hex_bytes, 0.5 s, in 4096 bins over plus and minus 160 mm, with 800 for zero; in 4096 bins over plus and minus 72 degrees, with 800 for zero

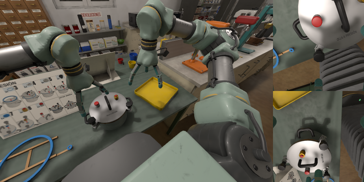R 46 279 367, 0 100 -1, -14 -1 -99, 142, tips 0 -82 147, 71 41 147, -71 41 147. L -221 331 281, 0 100 -1, 84 0 54, 142, tips 0 82 147, 71 -41 147, -71 -41 147. Base. Head -32 44. Camera 573, 0 70 71, 100 0 0

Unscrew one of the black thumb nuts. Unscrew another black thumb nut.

7FD8067FC8008008000008008008008008008008008008007FE7F97FE8038008000008008008008008008008008008009ED5227A2800800
